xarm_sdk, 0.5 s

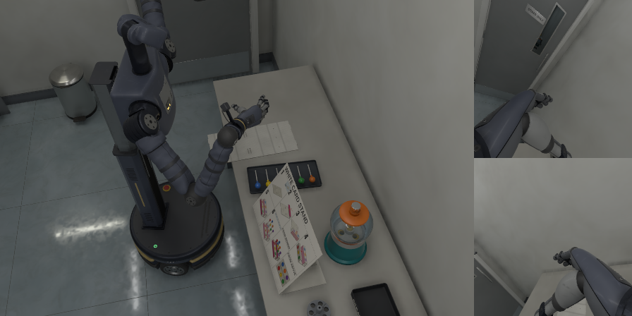R 464 -94 1255, -18 93 -33, 96 23 13, 96, tips 15 -12 123, 21 106 124, 4 106 125, -13 107 122, -28 104 102. L 387 491 1401, 89 30 -33, 35 -93 11, 96, tips 15 12 123, 21 -106 124, 4 -106 125, -13 -107 122, -28 -104 102. Base. Camera 562 -1332 2453, -8 63 -78, 100 6 -6
right.set_servo_cartesian([463.7, -94.3, 1254.6, 159.1, -69.2, 123.3])
right.set_gripper_position(850)
right.move_thumb(14.9, -12.0, 123.1)
right.move_index(21.1, 105.6, 124.2)
right.move_middle(3.9, 106.3, 125.3)
right.move_ring(-12.6, 106.7, 121.6)
right.move_little(-28.1, 104.4, 102.2)
left.set_servo_cartesian([387.2, 491.0, 1401.0, 161.5, -69.4, 38.2])
left.set_gripper_position(850)
left.move_thumb(15.0, 12.0, 123.1)
left.move_index(21.1, -105.7, 124.2)
left.move_middle(4.0, -106.2, 125.3)
left.move_ring(-12.5, -106.9, 121.6)
left.move_little(-28.1, -104.4, 102.2)
base.move(0.0, 0.0, 0.0)

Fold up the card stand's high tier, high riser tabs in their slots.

right.set_servo_cartesian([463.3, -96.4, 1254.5, 159.1, -69.2, 123.3])
left.set_servo_cartesian([388.3, 489.5, 1401.6, 161.6, -69.4, 38.2])
base.move(0.0, 0.0, 1.1)
